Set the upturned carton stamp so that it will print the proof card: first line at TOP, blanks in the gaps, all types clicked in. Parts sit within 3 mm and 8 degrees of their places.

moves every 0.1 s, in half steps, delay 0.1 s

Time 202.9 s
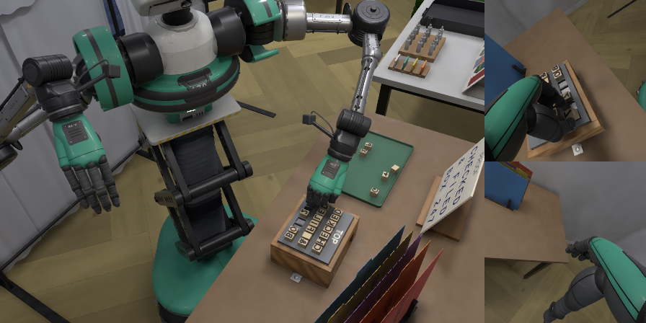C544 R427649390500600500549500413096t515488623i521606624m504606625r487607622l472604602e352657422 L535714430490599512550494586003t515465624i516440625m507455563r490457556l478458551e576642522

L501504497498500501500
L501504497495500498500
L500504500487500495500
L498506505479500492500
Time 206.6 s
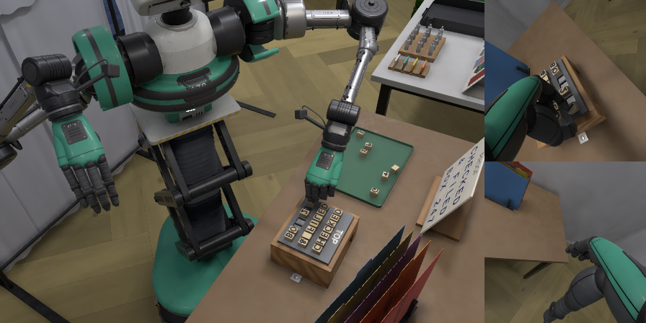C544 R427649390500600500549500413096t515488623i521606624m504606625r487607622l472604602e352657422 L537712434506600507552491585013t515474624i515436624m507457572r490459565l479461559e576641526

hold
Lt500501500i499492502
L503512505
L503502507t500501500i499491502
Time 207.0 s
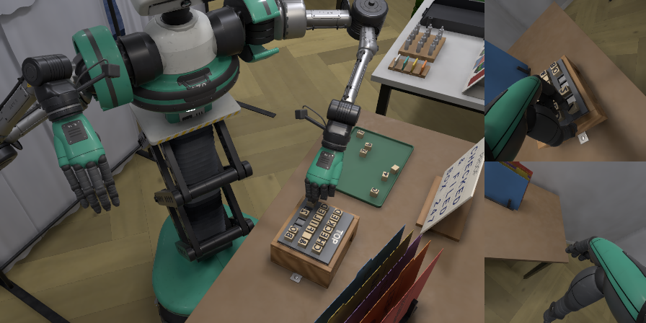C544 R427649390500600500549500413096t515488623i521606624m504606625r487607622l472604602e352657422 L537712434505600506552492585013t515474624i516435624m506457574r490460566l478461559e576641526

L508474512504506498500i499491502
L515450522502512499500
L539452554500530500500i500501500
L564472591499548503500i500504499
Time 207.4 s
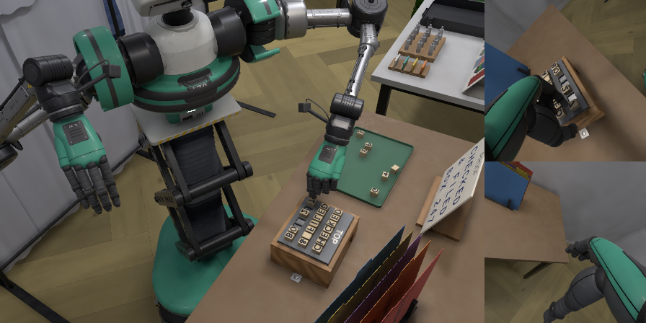C544 R428649390500600500549500413096t515488623i521606624m504606625r487607622l472604602e352657422 L539707436506600508555490583019t515475624i515426627m506457574r490460566l478461559e576640530

L579490609499560503500i500504499
L585500612499566503500
L584502611500570504500
L584504611500574504500i500501500
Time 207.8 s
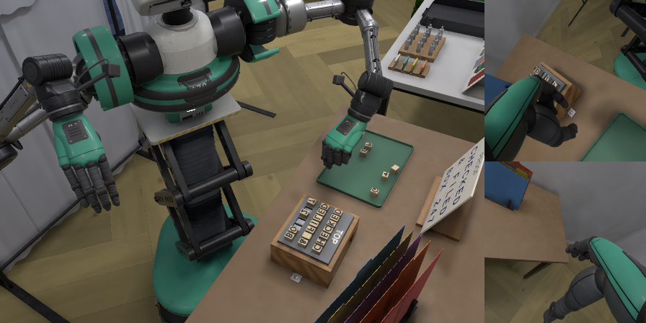C544 R427649390500600500549500413096t515488623i521606624m504606625r487607622l472604602e352657422 L554703457507600503583492555017t515475624i515430626m506457574r490460566l478461559e572639548

L584508611502574504500
L584516611503574505500
L579536604504572505500
L571558592504568505500
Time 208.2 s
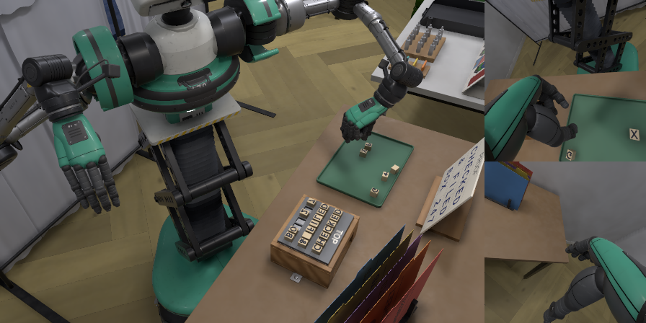C544 R427649390500600500549500413096t515488623i521606624m504606625r487607622l472604602e352657422 L571705480504600499600496504017t515475624i515430626m506457574r490460566l478461559e568639555

L551580564504558503500
L528590535503548501500
L511578515504536500500
L504556505504522498500
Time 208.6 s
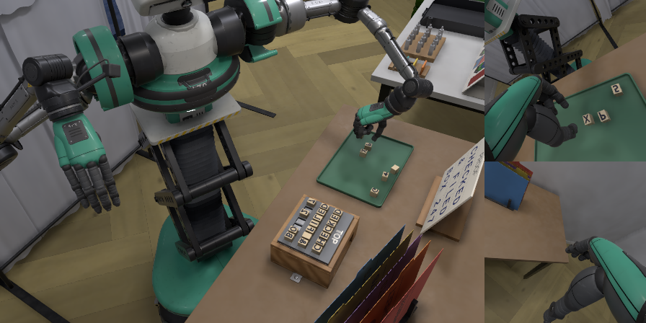C544 R427649390500600500549500413096t515488623i521606624m504606625r487607622l472604602e352657422 L581720495500600498593499463017t515475624i515430626m506457574r490460566l478461559e570641551

L501532502502510499500
L499518503500504500500
hold
hold
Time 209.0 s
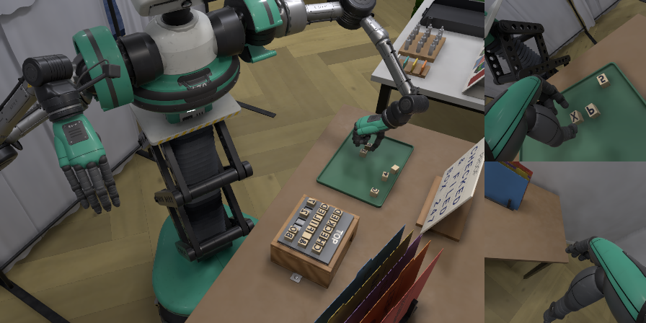C544 R427649390500600500549500413096t515488623i521606624m504606625r487607622l472604602e352657422 L582729496500600500588500453017t515475624i515430626m506457574r490460566l478461559e572642547

hold
hold
L499504498
L496512497
L497518499
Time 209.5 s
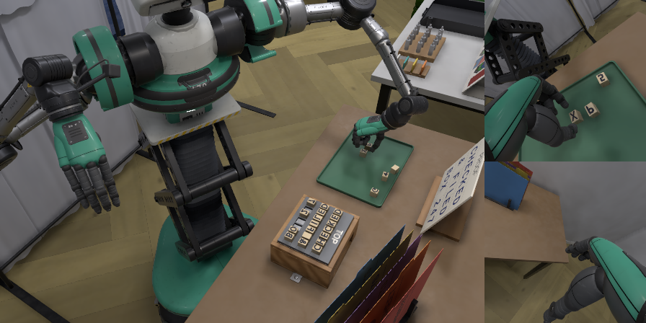C544 R427649390500600500549500413096t515488623i521606624m504606625r487607622l472604602e352657422 L582729495500600500588500453017t515475624i515430626m506457574r490460566l478461559e572643547

L500520500t500498500i500504500
L500518500t500496500i500507500
L499514498t500496500
Lt500496500i500507499
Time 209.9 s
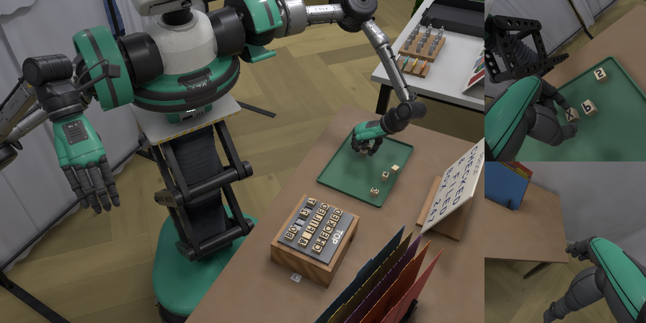C544 R427649390500600500549500413096t515488623i521606624m504606625r487607622l472604602e352657422 L582734495500600500588500453012t515473624i515435626m506457574r490460566l478461559e573644545

Lt500496500
Lt500496500i500503500
Lt500497499i500504499
Lt501492498i502510497m500500498r500499498l500499498
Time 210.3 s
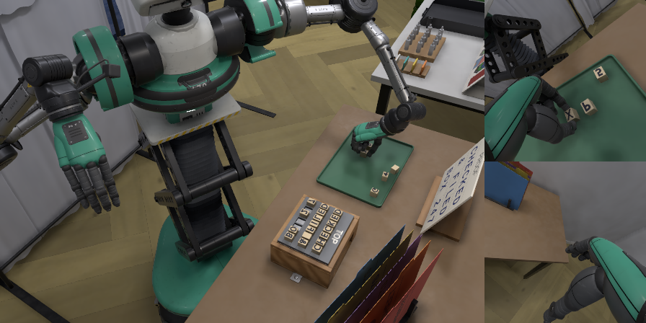C544 R427649390500600500549500413096t515488623i521606624m504606625r487607622l472604602e352657422 L582734495500600500588500453008t515470625i515438626m506457574r490460566l478461559e573644544

Lt501487496i502515495m500500497r500500497l501500497
Lr500500497l501499497
L498494501t501485496i502514496m500500497r500500497l501499497
L500482500500498500500m500500497r500500497
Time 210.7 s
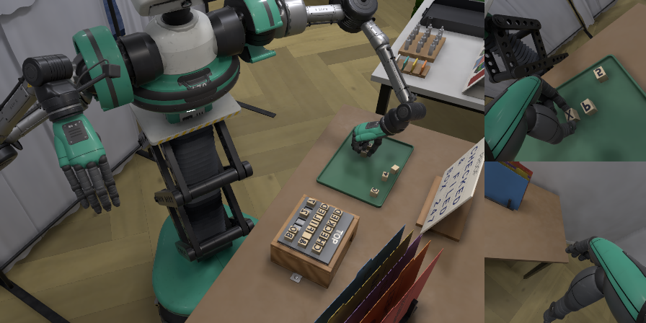C544 R427649390500600500549500413096t515488623i521606624m504606625r487607622l472604602e352657422 L582734495500600500588500453006t515470624i516440625m506457571r490460563l479460556e573644544

L500454500502488499500m500500497r500500497l500500498
L499426494502472499500t502487496i502513495m500500497r500500497l500500498
L499404474501450497500t502489497i502511496m500500497l500500498
L498396450501432497500t502490497i502510496m500500497r500499497l500499498
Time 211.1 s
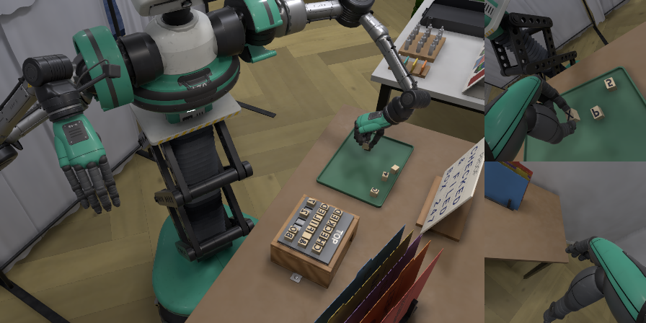C544 R427649390500600500549500413096t515488623i521606624m504606625r487607622l472604602e352657422 L581722494501600501594499466006t515470624i516440626m506456568r490460559l479460554e571642549

L498412426504422498500i501509497m500500497l500499498
L494438405504420498500t501489497i501510497m500500497
L490460396504420498500t501486496i502513496m500499498r499499499l500499499
L481474396504418498500i502514495
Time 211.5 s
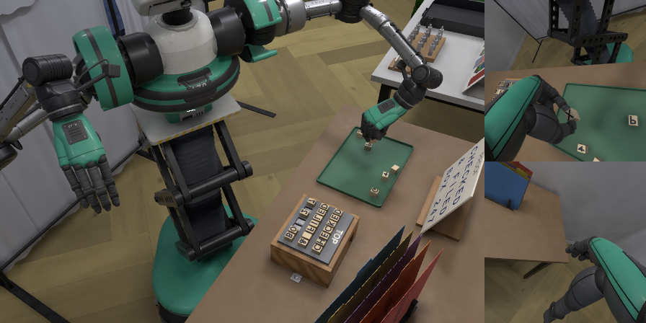C544 R427649390500600500549500413096t515488623i521606624m504606625r487607622l472604602e352657422 L581706477503600504598496521007t515470624i516440625m506456564r491459557l478459551e571639551

L469482399503418501500t501485496m500499499r499499499
L460488404503420501500r500499499
L454492409503420501500
L449496411503418501500
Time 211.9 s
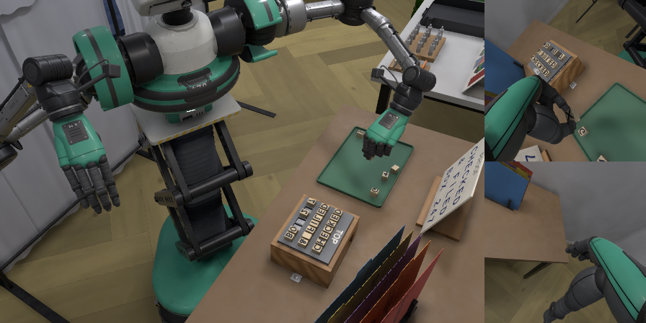C544 R427649390500600500549500413096t515488623i521606624m504606625r487607622l472604602e352657422 L574702457499600509569494572007t515470624i516440625m506455563r490458556l478458551e572640547

L444498416501420502500t502486496i502513496r500499500
L442498421501422502500
L440500425501426502500t502487496e512498461
L439500427501426502500t502488497i502512496
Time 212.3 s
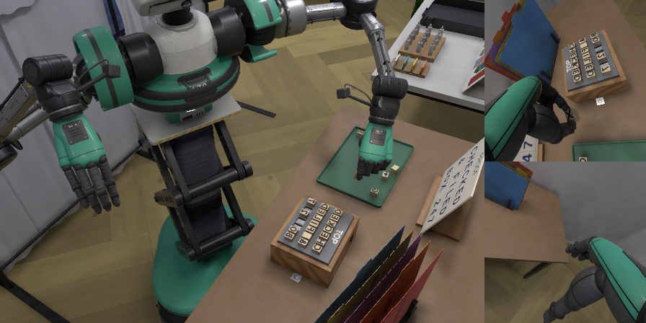C544 R427649390500600500549500413096t515488623i521606624m504606625r487607622l472604602e352657422 L563702440492599510519492598007t515469624i516440626m506455563r490457556l478458551e573641543

L433498430501426502500t502489497i502511496
L426500433500426504500
L415498439500426504500t501490497
L403498447500424504500t501488497e498508379
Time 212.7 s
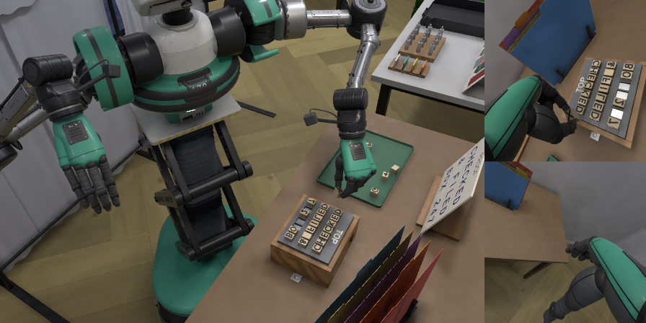C544 R427649390500600500549500413096t515488623i521606624m504606625r487607622l472604602e352657422 L548702425485599505466490593007t515470624i516440625m506455563r490457556l478458551e576641529

L398504454499424503500t501486496i502513496e486508365
L399516460499430503500t502485496i502514496
L418528473499446503500
L453536485499462503500t502486496i502514495
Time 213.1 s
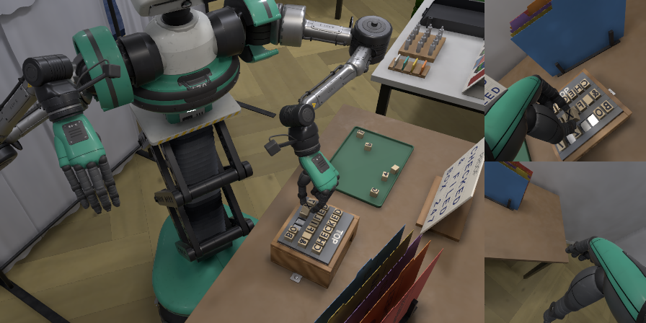C544 R427649390500600500549500413096t515488623i521606624m504606625r487607622l472604602e352657422 L528703416482598496424488564007t515469624i516440626m506455563r490457556l478458551e574644502

L482532495500478500500t501488497i502513496
L496522500500490500500t501490497i502511496
L498510501t501491498i502510497
Lt501492498i501509497
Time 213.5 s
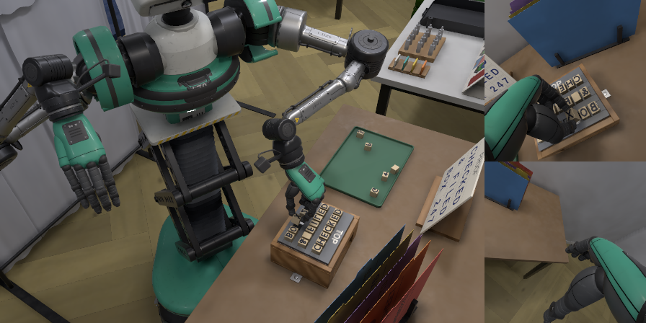C544 R427649390500600500549500413096t515488623i521606624m504606625r487607622l472604602e352657422 L524709414482598494416488553007t515470624i516440626m506455563r490457556l478458551e570648492

hold
L500500500500500500500
hold
L501500502
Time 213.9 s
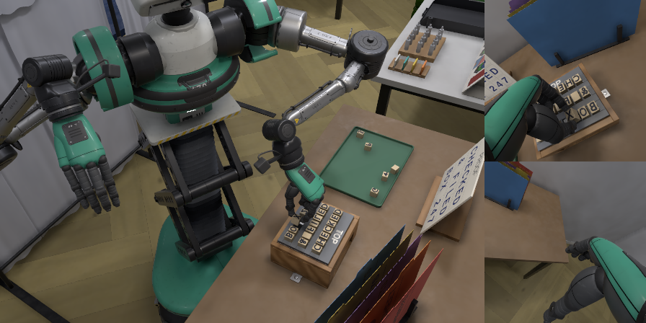C544 R427649390500600500549500413096t515488623i521606624m504606625r487607622l472604602e352657422 L524710414482598494416488553007t515470624i515440626m506455563r490457556l478458551e570648492

L504502503496502502500
L504506503
L503512501498502501500
L500516500
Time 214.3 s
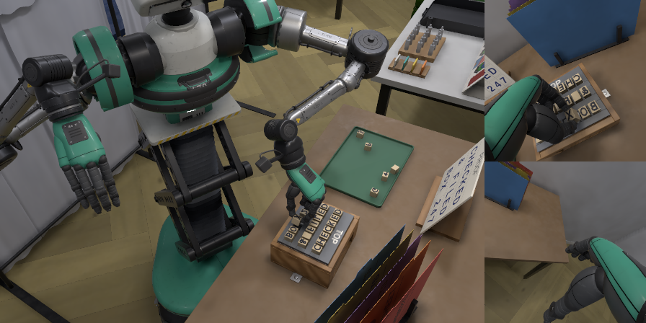C544 R427649390500600500549500413096t515488623i521606624m504606625r487607622l472604602e352657422 L524710414481598492416488554007t515470624i515440626m506455563r490457556l478458551e570649494

L500518500
L500514500
L503508501
L505504502499500498500
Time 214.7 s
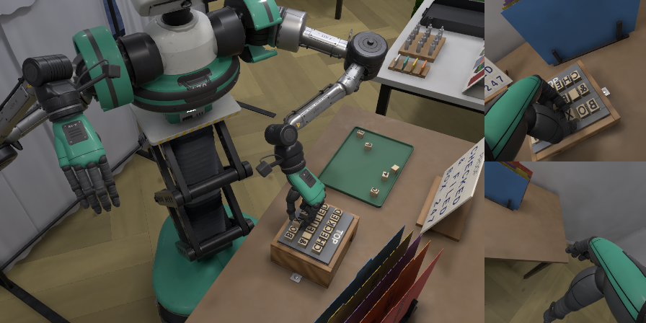C544 R427649390500600500549500413096t515488623i521606624m504606625r487607622l472604602e352657422 L524714414481598492417488554007t515470624i515440626m506455563r490457556l478458551e570650494

L505502502501500497500
L500502500505500491500
L496502497507500481500e485494465
L492504497507500477500t501489497
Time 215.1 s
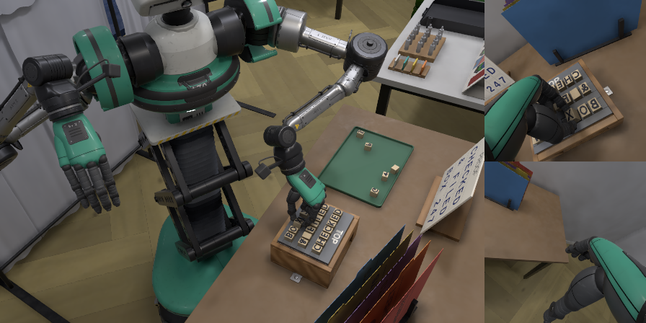C544 R427649390500600500549500413096t515488623i521606624m504606625r487607622l472604602e352657422 L525715415486599494416491554008t516470625i516440626m506455563r490457556l478458551e570650493

L491504495508500479500i502510497
L492502497507500483500t501488497
Li502511497
hold
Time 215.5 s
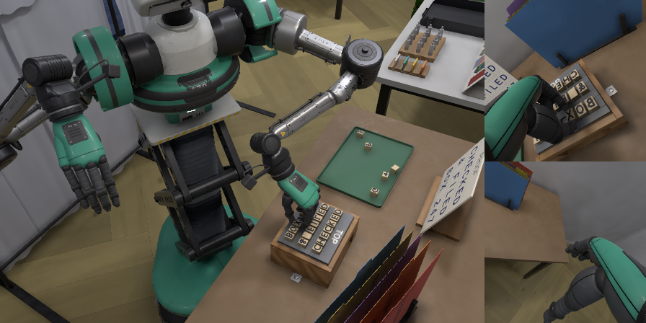C544 R427649390500600500549500413096t515488623i521606624m504606625r487607622l472604602e352657422 L524715414500600499416500554007t515470624i516440626m506455563r490457556l478458551e566650485

hold
L500502500t500494498i500506498
Lt500501500i500500499
Li500499500
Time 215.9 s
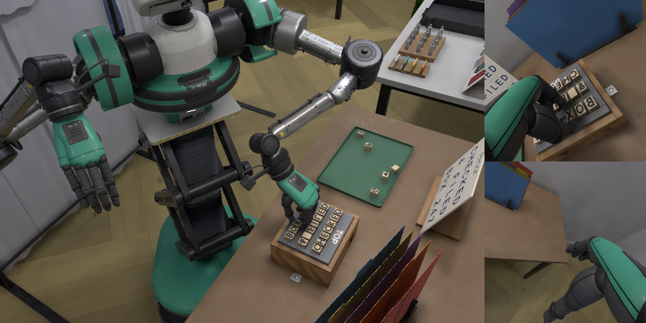C544 R427649390500600500549500413096t515488623i521606624m504606625r487607622l472604602e352657422 L524715414500600499416500554008t515470624i516439626m506455563r490457556l478458551e565650484

L498500501t500501500i500498500
Lt500502500i500498500
L498496501t500503500i500497500
L498490501t500504500i499492500m500501504r500502503l500501503
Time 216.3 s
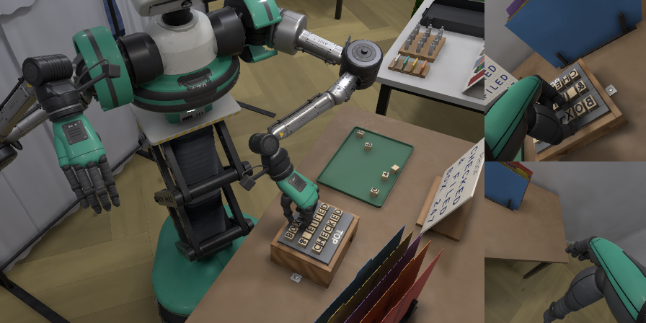C544 R427649390500600500549500413096t515488623i521606624m504606625r487607622l472604602e352657422 L524715414500600499416500554011t515472624i516438626m506455563r490457556l478458551e565650484

L498482501t500502500r500503504
L499478503505498506500i499496500m500501508r500502506l501502506
L497480504508498512500t500499500m500500505r500501503l500501503
L486486509508498512500i500501500m500499504r500500502l500500503
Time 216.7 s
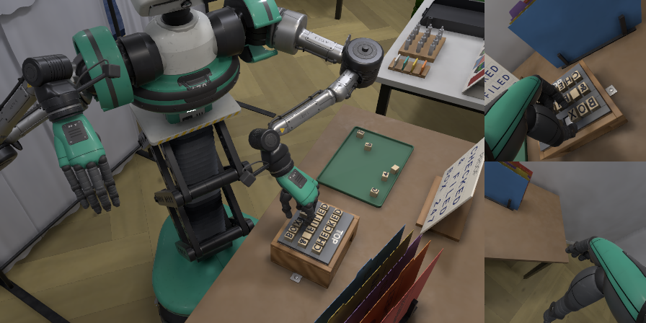C544 R427649390500600500549500413096t515488623i521606624m504606625r487607622l472604602e352657422 L523712415497600501415497553016t515475624i515431626m506457569r490460561l478460556e566649484

L477496513507498510500m500500502r500500502l500500502
L481506511505498506500m500500502e497500495
L494514505i500501500m500500502r500500502e498500496
L500518500m500500502r500500502l501500501
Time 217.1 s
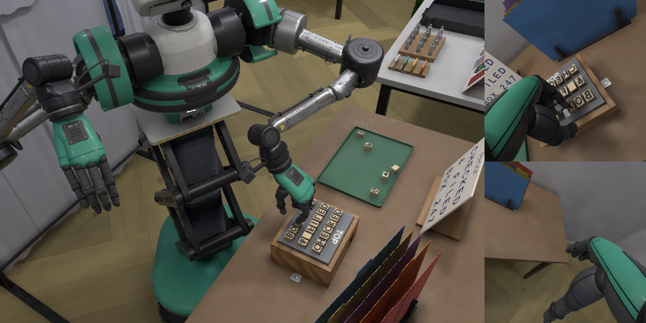C544 R427649390500600500549500413096t515488623i521606624m504606625r487607622l472604602e352657422 L520711417491599505415490552015t515474625i515431626m506457572r490460564l478460558e566649484

L500524500i500501500m500500502r500500502
L499524503
Lr500500501l500501501
Li500498501
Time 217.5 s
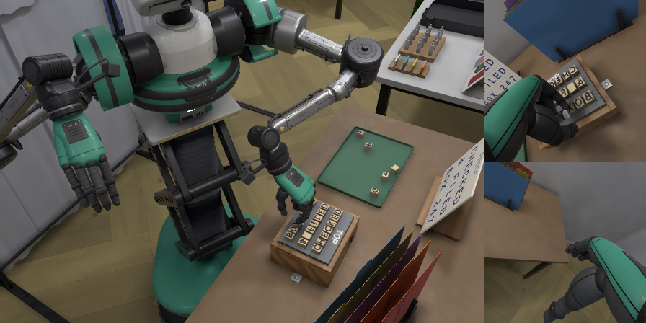C544 R427649390500600500549500413096t515488623i521606624m504606625r487607622l472604602e352657422 L520712416492600504415491551014t515474625i515434625m506457574r490460566l479460559e566649484

Li500497501
Lt500501500i500495501
L497514504
L498504505i500494502
L506480508504504503500
L519456516503510501500i499495501
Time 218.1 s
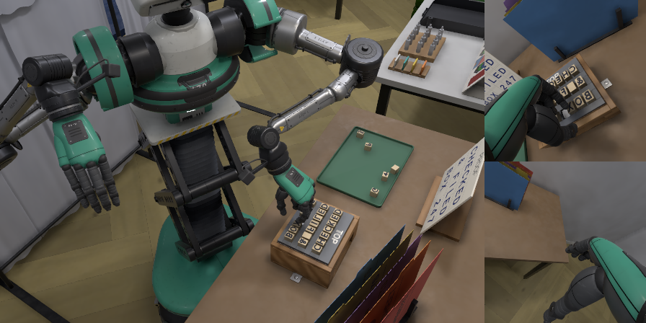C544 R427649390500600500549500413096t515488623i521606624m504606625r487607622l472604602e352657422 L520712417492600504415491552016t515475625i515432625m506456574r490460566l479461560e566649484

L551450538500526500500i499500500
L585466561499542498500i500502499e556464635
L603484577499552498500i500503499e547472673
L607496580496558497500e525482692
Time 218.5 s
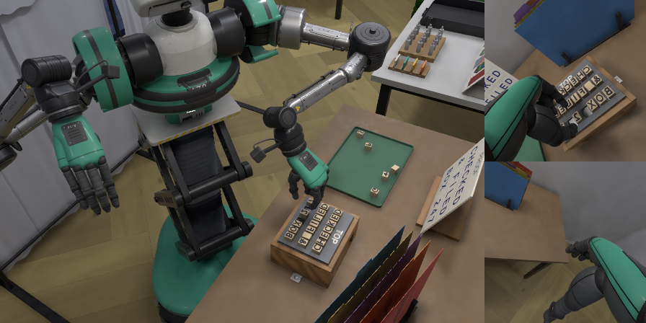C544 R427649389500600500549500413096t515488623i521606624m504606625r487607622l472604602e352657422 L530704424493600506425491566017t515475625i515429626m506456574r490460566l479461560e573644500

L607502580496562497500e500484695
L603502577496564497500
L599500572497562499500
L595500570499558498500
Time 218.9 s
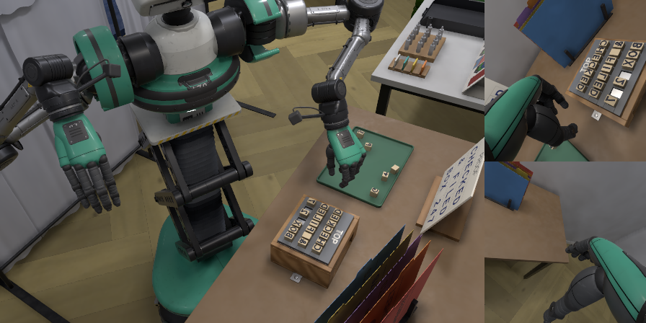C544 R427649390500600500549500413096t515488623i521606624m504606625r487607622l472604602e352657422 L552704441497600506461493592017t515475625i515431625m506456574r490460566l479461560e574640540

L591500565497556499500
L588504564497556499500
L590506563497556499500
L591510565497558499500
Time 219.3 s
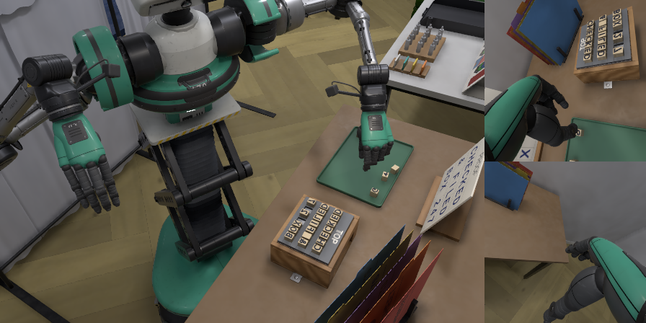C544 R427649390500600500549500413096t515488623i521606624m504606625r487607622l472604602e352657422 L572704455500600505502495600017t515475625i515431625m506456574r490460566l479461560e566639559

L595516568496560502500
L592536567496560502500
L588556562496558502500
L564574545498552501500
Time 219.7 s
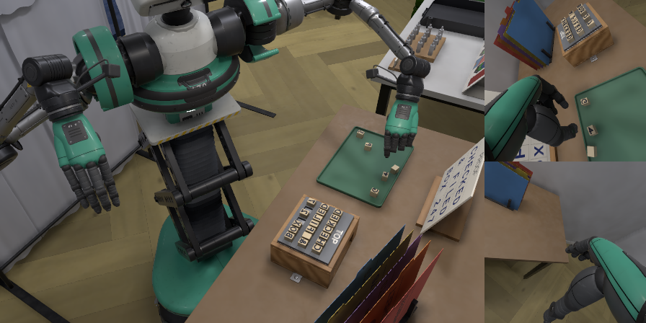C544 R427649390500600500549500413096t515488623i521606624m504606625r487607622l472604602e352657422 L592708470501600502542498591017t515475625i515431625m506456574r490460566l479461560e565639560

L536582525498542501500
L515570508500528500500
L505550502499518498500
L501530502499510498500
